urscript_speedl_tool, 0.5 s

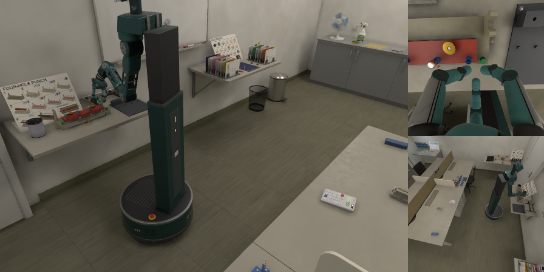R -691 835 1848, 1 100 0, 97 -1 25, 22, tips 0 -19 153, 17 10 153, -16 10 153. Base. Camera 950, 1 52 86, 100 -2 0

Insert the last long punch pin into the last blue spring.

speedl(in_tool([0.168, 0.151, 0.019, 0.01, 0.00, 0.10]), a=5)
rq_move(220)
set_thumb([0.000, 0.002, 0.000])
set_index([0.000, 0.000, 0.000])
set_middle([0.000, 0.000, 0.000])
set_base([0.000, 0.000, 0.000])
